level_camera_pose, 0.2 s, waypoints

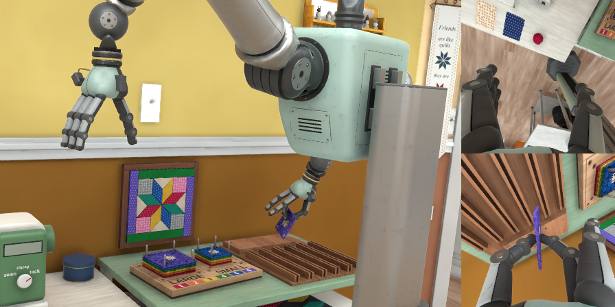R 242 481 1913, -38 92 9, -89 -34 -32, 1, tips 0 -11 144, 23 84 143, 0 7 146, -23 80 145. L -246 151 1130, 0 100 0, 63 0 78, 126, tips 0 76 145, 23 -74 147, 0 -74 147, -23 -74 147. Base. Camera 635, 1 14 99, 100 -8 0
R561620728462592509411466468001t500500500i500500500m500500500r500500500 L438538533500600500563500578126t500500500i500500500m500500500r500500500 B500500500

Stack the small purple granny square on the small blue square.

R554621724452586515413456477000t500511495i500505496m500483491
